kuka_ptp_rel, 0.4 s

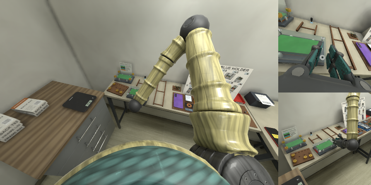R joints 117 24 32 136 47 98 161, 610 -257 77, 63 -61 -48, -70 -72 -1, 22. Torso joints 666. Base. Head -19 46. Camera 127 -27 666, 66 -23 -72, -33 -95 0

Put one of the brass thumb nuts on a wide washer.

PTP_REL {A1 6.55, A2 1.56, A3 -2.94, A4 2.04, A5 -9.42, A6 -13.72, A7 -15.22}
SET_torso({t1 -1.0})
